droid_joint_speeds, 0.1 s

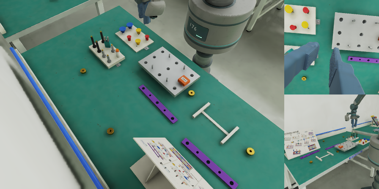R joints 7 18 119 0 44 4, 474 -53 1085, -1 0 -100, 19 98 0, 26. Torso joints 281. Base. Camera 942 549 1652, -31 -45 -84, -79 61 -3

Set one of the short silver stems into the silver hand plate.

[0.18, 0.56, -0.47, 0.05, -0.10, 0.28, 0.79, 0.000, 0.000, 0.000, 0.00]
